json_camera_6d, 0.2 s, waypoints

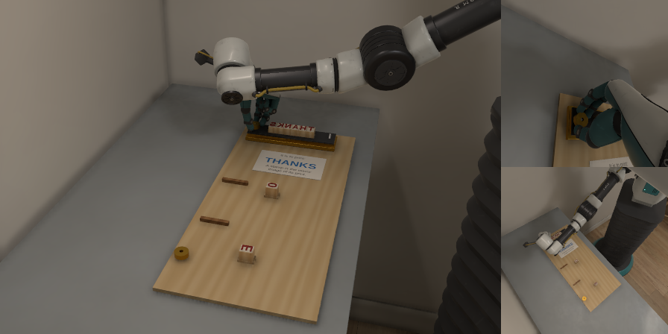R 10 -106 1316, -2 84 54, 61 -42 67, 18, tips 14 31 124, 24 64 125, 6 64 125, -10 43 56, -22 41 51. Base. Camera 654, 1 -85 -53
{"arm": {"position": [0.010, -0.106, 1.316], "rotation": [-0.791, -0.341, 0.508, 0.611, -0.416, 0.673], "gripper": 0.018, "thumb": [0.014, 0.031, 0.124], "index": [0.024, 0.064, 0.125], "middle": [0.006, 0.064, 0.125], "ring": [-0.010, 0.043, 0.056], "little": [-0.022, 0.041, 0.051]}, "base": [0.000, 0.000, 0.000]}

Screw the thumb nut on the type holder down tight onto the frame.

{"arm": {"position": [0.010, -0.106, 1.317], "rotation": [-0.837, -0.296, 0.461, 0.547, -0.439, 0.712], "gripper": 0.003, "thumb": [0.015, 0.034, 0.123], "index": [0.024, 0.063, 0.125], "middle": [0.006, 0.063, 0.125], "ring": [-0.011, 0.042, 0.057], "little": [-0.021, 0.041, 0.051]}, "base": [0.000, 0.000, 0.000]}
